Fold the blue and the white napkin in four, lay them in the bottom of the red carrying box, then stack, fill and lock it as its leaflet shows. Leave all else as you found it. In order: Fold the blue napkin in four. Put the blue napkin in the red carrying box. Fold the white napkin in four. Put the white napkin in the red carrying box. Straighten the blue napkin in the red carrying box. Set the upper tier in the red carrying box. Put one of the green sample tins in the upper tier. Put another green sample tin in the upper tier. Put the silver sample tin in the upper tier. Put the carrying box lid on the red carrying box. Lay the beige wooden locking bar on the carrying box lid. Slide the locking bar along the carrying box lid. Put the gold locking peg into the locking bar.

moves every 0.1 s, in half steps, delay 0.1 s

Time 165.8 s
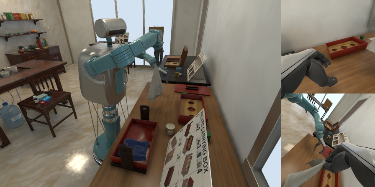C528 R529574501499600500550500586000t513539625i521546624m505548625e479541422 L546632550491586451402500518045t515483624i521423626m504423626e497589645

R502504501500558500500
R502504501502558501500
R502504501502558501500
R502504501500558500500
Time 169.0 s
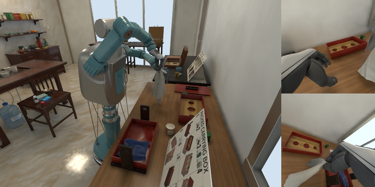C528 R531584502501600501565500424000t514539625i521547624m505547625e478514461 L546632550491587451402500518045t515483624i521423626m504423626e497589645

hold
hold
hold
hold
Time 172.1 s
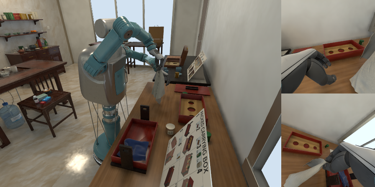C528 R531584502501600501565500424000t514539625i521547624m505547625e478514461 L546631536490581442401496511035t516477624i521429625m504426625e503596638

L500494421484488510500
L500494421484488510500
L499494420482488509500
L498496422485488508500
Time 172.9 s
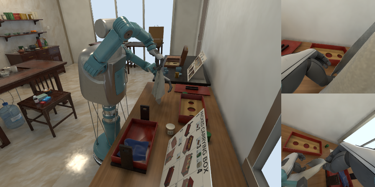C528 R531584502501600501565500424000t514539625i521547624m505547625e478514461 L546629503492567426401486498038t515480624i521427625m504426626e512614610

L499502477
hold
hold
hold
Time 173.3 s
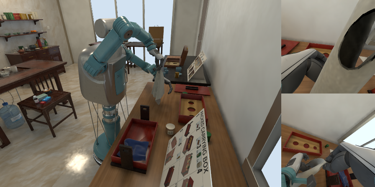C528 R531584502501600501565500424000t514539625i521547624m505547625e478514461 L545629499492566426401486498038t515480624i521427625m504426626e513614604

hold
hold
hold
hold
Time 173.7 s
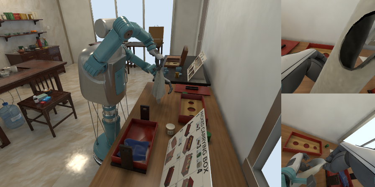C528 R531584502501600501565500424000t514539625i521547624m505547625e478514461 L545629499492566426401486498038t515480624i521427625m504426626e513614604

hold
hold
hold
hold
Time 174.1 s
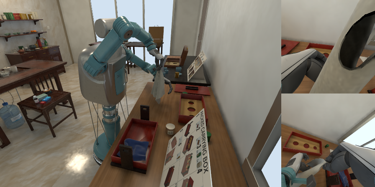C528 R531584502501600501565500424000t514539625i521547624m505547625e478514461 L545629499492566426401486498038t515480624i521427625m504426626e513614604

hold
L498500499
hold
hold
hold
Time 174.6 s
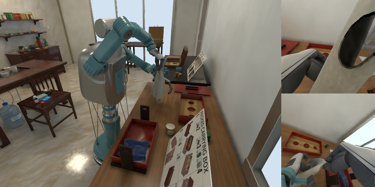C528 R531584502501600501565500424000t514539625i521547624m505547625e478514461 L545629499492566426401486498038t515480624i521427625m504426626e513615604

hold
L496496495t500497500i500503500m500505499
L493494492t500495500i500504500m500506499
L495494493i500504500
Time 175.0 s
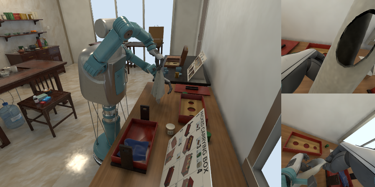C528 R531584502501600501565500424000t514539625i521547624m505547625e478514461 L545629498492566426401486498034t515478624i521429625m504429625e513615604

Lt500496500i500504500m500505500
Lt500497500i500504500m500504500
Lt500497500i500504500m500504500
Lt500497500i500504500m500504500
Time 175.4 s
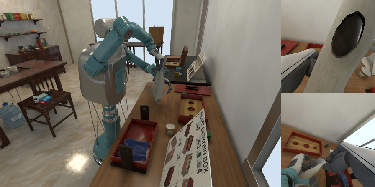C528 R531584502501600501565500424000t514539625i521547624m505547625e478514461 L544628498492566426401486498024t515473624i521434625m504435625e514615603

Lt500496500i500504500m500504500
Lt500496500i500504500m500504500
Lt500496500i500504500m500505500
Lt500496500i500504500m500504500
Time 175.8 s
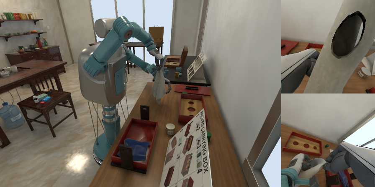C528 R531584502501600501565500424000t514539625i521547624m505547625e478514461 L544628498492566426401486498015t515469624i521439625m504440625e514615603

Lt500496500i500504500m500505500
Lt500496500i500505500m500505500
Lt500496500i500505500m500505500
Lt500496500i500505500m500505500
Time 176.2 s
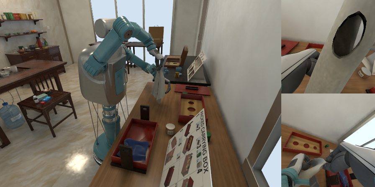C528 R531584502501600501565500424000t514539625i521547624m505547625e478514461 L544628498492566426401486498004t515464624i521444625m504446625e514615603

Lt500496500i500505500m500505500
Lt500496500i500505500m500505500
Lt500495500i500506499
Li500506498
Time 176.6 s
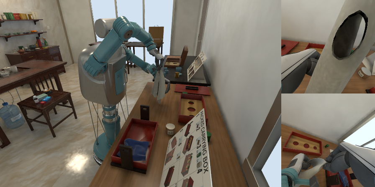C528 R531584502501600501565500424000t514539625i521547624m505547625e478514461 L544628498492566426401486498000t515463625i521448626m504451626e514615603

Lt500489497i499508497m501505498
Lt501481493i498512495m501508496
Lt502476490i498516493m501510495
L500500504
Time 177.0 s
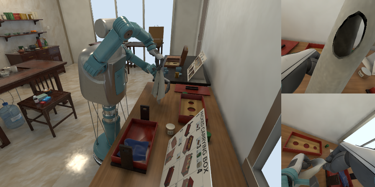C528 R531584502501600501565500424000t514539625i521547624m505547625e478514461 L544628498492566426401486498000t515462625i521449626m504452626e514615603

L501498516
L500496530
L500496534
L500496534
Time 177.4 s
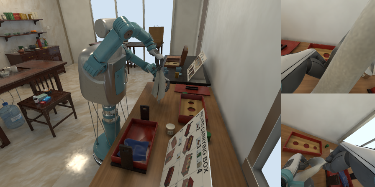C528 R531584502501600501565500424000t514539625i521547624m505547625e478514461 L544628502492566426401486498000t516460624i517449625m504455625e513614606

L501496532
L500496525
hold
hold
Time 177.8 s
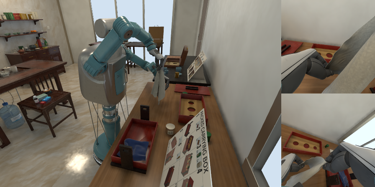C528 R531584502501600501565500424000t514539625i521547624m505547625e478514461 L544627508492566426401486498000t516460624i517449625m504455625e511613612

L500500500
hold
hold
hold
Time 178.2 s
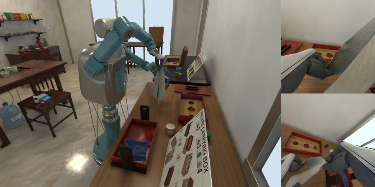C528 R531584502501600501565500424000t514539625i521547624m505547625e478514461 L544627508492566426401486498000t516460624i517449625m504455625e511613613

hold
hold
hold
hold
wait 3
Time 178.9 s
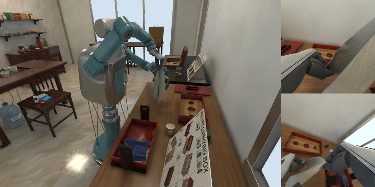C528 R531584502501600501565500424000t514539625i521547624m505547625e478514461 L544627508492566426401486498000t516460624i517449625m504455625e511613613

hold
hold
hold
hold
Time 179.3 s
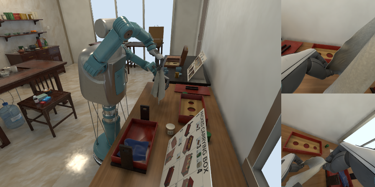C528 R531584502501600501565500424000t514539625i521547624m505547625e478514461 L544627508492566426401486498000t516460624i517449625m504455625e511613613

R507500486500492500500 L524496501504516484500
R517502471500482500500 L553490503508532472500
R527504458502474501500 L573484507512530477500e531446514
R533508450500470500500 L580476510513520489500
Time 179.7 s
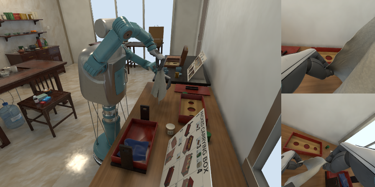C528 R533584499501600501569500428000t514539625i521547624m505547625e478515457 L549626508490569429401496509000t516460625i517449625m504455625e513609615

R540510440500466500500 L585466515516516495500
R549512436500462500500 L586456518521516495500
R558508431500462500500e495530432 L579444517526518493500
R566504430500462500500e495532441 L569432515531518492500
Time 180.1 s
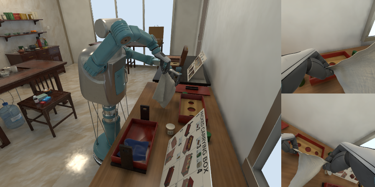C528 R541586487500600501585501447000t513539625i521547624m505547625e477519443 L567620512486578439403500523000t516460624i517449625m504455625e521597613

R568498439500464500500 L556420513538516488500
R569496446498468499500 L545416508541514485500
R567490454499472497500 L537416503540514485500
R562488460501474498500 L530420500538512484500
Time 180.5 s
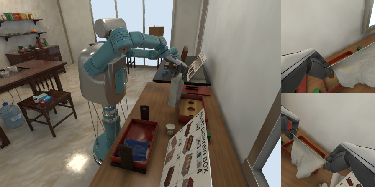C528 R555586474499600501595501470000t513540625i521547624m505548625e477527433 L579605515486592463406500534000t516460624i517449625m504455625e529581604

R557486469500476500500 L522424498537510485500m501505497
R554488474498478499500e519520507 L518430496534510486500
R549490480498482499500 L516440495530508486500
R540492485499484497500 L512450495523506487500
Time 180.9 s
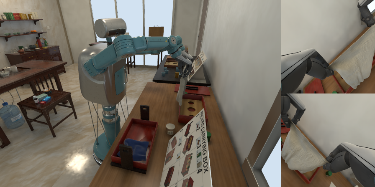C528 R568583467499600501599501487000t513540624i521546624m505549626e481533431 L585589516494599489409499542000t516460624i517449625m504455625e532566592

R523496491 L506470497513504493500
hold
R502498501500500500500 L500500500501500498500
R500500500
